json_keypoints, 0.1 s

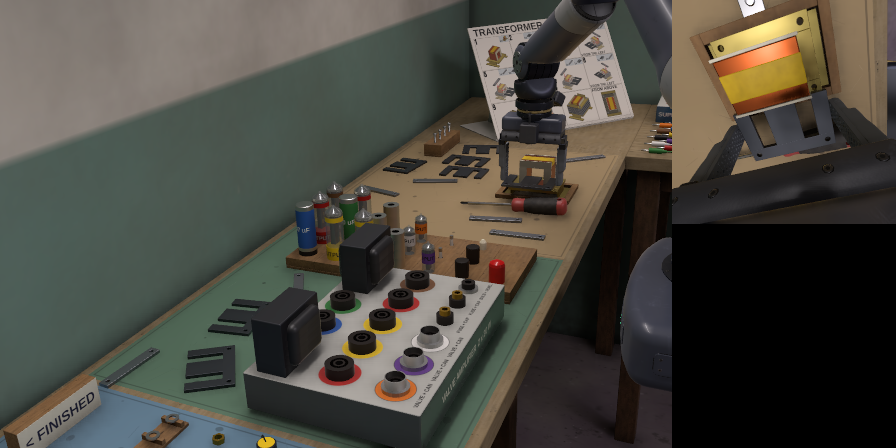R 415 -443 852, 1 0 -100, -100 0 -1, 95. Base. Camera 91 951 1329, 45 -82 -37, -89 -46 -7
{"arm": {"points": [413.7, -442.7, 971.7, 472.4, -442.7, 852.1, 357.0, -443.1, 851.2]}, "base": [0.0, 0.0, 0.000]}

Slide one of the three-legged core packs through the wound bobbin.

{"arm": {"points": [413.7, -444.1, 972.0, 467.7, -444.5, 852.5, 361.8, -444.4, 851.6]}, "base": [-0.1, 0.1, 0.000]}
